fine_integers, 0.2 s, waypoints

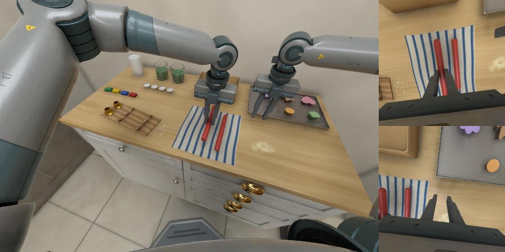R 514 -342 203, 0 0 -100, -42 -91 0, 31. L 507 -131 201, 0 1 -100, -42 -91 -1, 19. Base. Head -6 49. Camera 133 -11 608, 65 -6 -75, -10 -99 0
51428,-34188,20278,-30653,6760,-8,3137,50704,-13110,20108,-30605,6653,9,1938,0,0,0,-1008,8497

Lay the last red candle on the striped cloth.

51430,-34183,20277,-30661,6763,0,3137,50206,-15180,16506,-30649,6803,13,0,-7,1,0,-1000,8498
